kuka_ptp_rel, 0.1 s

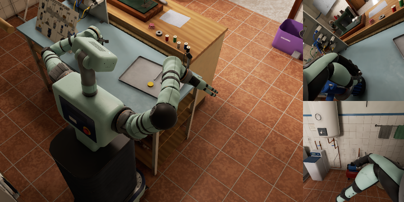R joints 24 147 7 130 -119 105 -50, 369 -393 480, 68 -20 -71, -26 -96 2, 81, tips 13 -10 103, 18 89 104, 3 90 105. L joints 27 67 -5 126 95 -136 123, 437 383 231, 0 0 -100, -79 -62 0, 6, tips 12 -27 105, 21 -45 106, 5 -47 105. Torso joints 271. Base. Camera -447 -715 1438, 49 38 -79, 63 -78 1

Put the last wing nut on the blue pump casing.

L: PTP_REL {A1 -0.43, A2 2.51, A3 0.29, A4 -0.85, A5 1.62, A6 0.02, A7 3.29}
L: GRIP(0.0)
